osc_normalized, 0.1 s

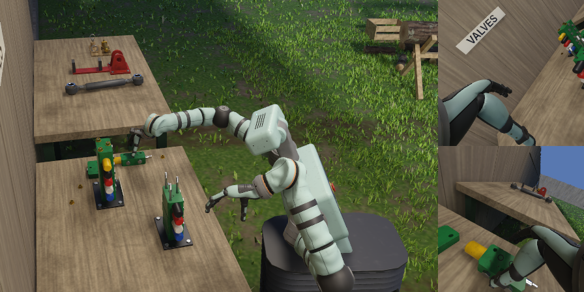R 768 -381 64, 41 11 -91, 25 -97 0, 75, tips 13 -3 104, 20 82 105, 6 86 105. L 421 362 320, 33 0 -94, -94 0 -33, 81, tips 13 11 103, 20 -88 105, 5 -90 105. Base. Camera 506 1437 1157, -5 -86 -51, -100 3 4

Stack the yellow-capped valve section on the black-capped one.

[0.004, 0.001, -0.063, 0.000, 0.000, 0.000, -0.64, 0.001, 0.022, 0.002, -0.001, -0.023, 0.003, 0.000, -0.031, 0.002, 0.000, 0.000, 0.000, 0.000, 0.000, 0.000, -1.00, 0.000, 0.000, 0.000, 0.000, 0.000, 0.000, 0.000, 0.000, 0.000, 0.000, 0.000, 0.000]
